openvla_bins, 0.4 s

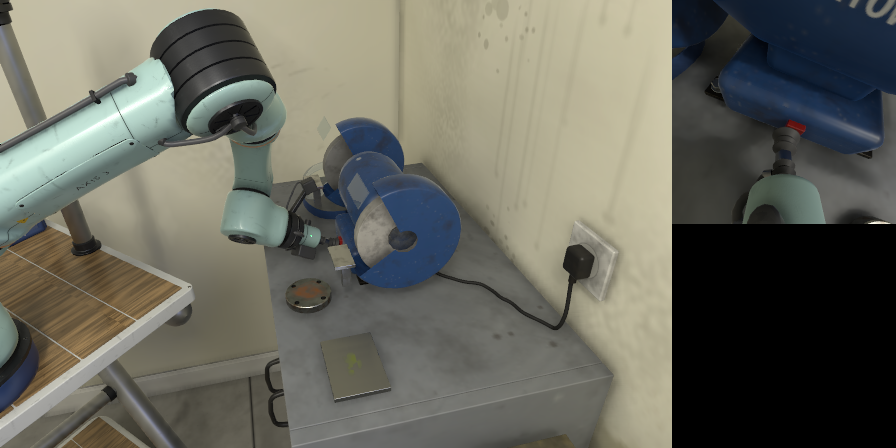R 5 41 932, 81 26 53, 55 1 -84, 40. Camera 542, -6 -85 -52

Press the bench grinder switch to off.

126 127 126 128 128 128 255
